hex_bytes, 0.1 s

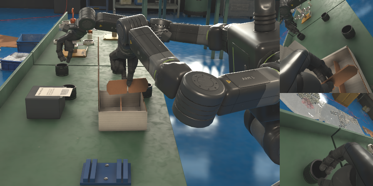R -309 472 1565, -5 100 4, -82 -7 56, 13, tips 15 33 125, 24 61 125, 7 61 125, -10 40 66, -21 39 59. L -25 400 1104, 0 100 5, 25 5 -97, 0, tips 15 -40 123, 24 -53 125, 6 -53 125, -10 -42 56, -22 -42 51. Base. Camera 548, 1 37 93, 100 -3 0

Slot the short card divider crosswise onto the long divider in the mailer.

800800800800800800DE88008008008008008008008008008008008008008008007BB74C85A801803892FFF800800800800800800800800800800800800800800800800800800
